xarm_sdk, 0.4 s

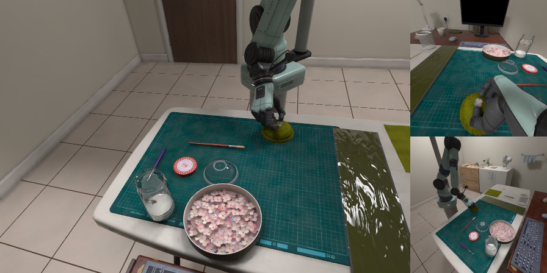R 229 323 40, -26 46 -85, 87 49 0, 14, tips 17 26 106, 17 68 108, 6 43 74, -10 40 66, -21 40 59. Camera 690 776 562, -30 -69 -66, -87 48 -10
arm.set_servo_cartesian([229.3, 323.4, 40.1, -180.0, -32.0, 119.6])
arm.set_gripper_position(125)
arm.move_thumb(17.5, 26.3, 106.3)
arm.move_index(17.1, 67.6, 107.7)
arm.move_middle(6.3, 43.3, 74.1)
arm.move_ring(-10.3, 39.9, 65.9)
arm.move_little(-21.5, 39.8, 58.7)

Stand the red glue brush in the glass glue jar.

arm.set_servo_cartesian([243.3, 317.7, 60.3, -180.4, -30.0, 122.0])
arm.set_gripper_position(87)
arm.move_thumb(17.5, 29.5, 106.3)
arm.move_index(17.2, 64.5, 107.7)
arm.move_middle(6.3, 44.3, 74.1)
arm.move_ring(-10.3, 40.3, 65.1)
arm.move_little(-21.2, 39.6, 58.7)
